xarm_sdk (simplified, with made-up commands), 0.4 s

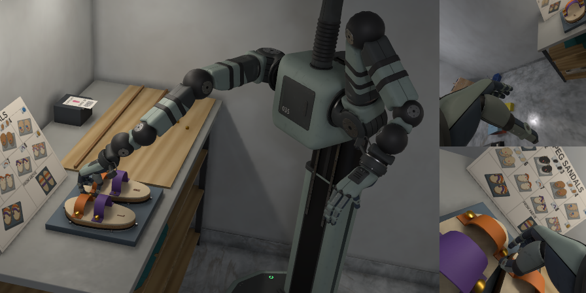R 688 -232 66, 0 0 -100, 71 -71 0, 14, tips 13 21 104, 13 58 105, 5 36 60, -9 34 55. L 328 417 296, -1 -1 -100, -100 -1 1, 81, tips 13 10 103, 18 -89 104, 3 -90 105, -11 -90 102. Base. Camera 1247 1149 1051, -52 -71 -48, -83 55 9
right.set_servo_cartesian([688.5, -232.1, 65.8, 179.9, -0.1, 45.1])
right.set_gripper_position(146)
right.move_thumb(12.8, 20.6, 104.1)
right.move_index(12.8, 58.2, 105.3)
right.move_middle(5.1, 36.0, 60.3)
right.move_ring(-8.7, 34.2, 54.5)
left.set_servo_cartesian([327.6, 416.8, 296.2, 179.6, -0.7, -89.4])
left.set_gripper_position(850)
left.move_thumb(12.6, 10.3, 103.3)
left.move_index(17.7, -89.0, 104.3)
left.move_middle(3.4, -89.5, 105.3)
left.move_ring(-10.5, -90.1, 102.1)
base.move(0.0, 0.0, 0.0)

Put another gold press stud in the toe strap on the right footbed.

right.set_servo_cartesian([651.5, -277.9, 103.2, 179.7, 0.1, 56.9])
right.set_gripper_position(137)
right.move_thumb(12.8, 21.6, 104.1)
right.move_index(12.8, 57.2, 105.3)
right.move_middle(5.1, 36.5, 62.0)
right.move_ring(-8.7, 34.2, 54.8)
left.set_servo_cartesian([327.3, 416.9, 296.3, 179.6, -0.7, -89.4])
base.move(0.1, 0.2, 0.0)
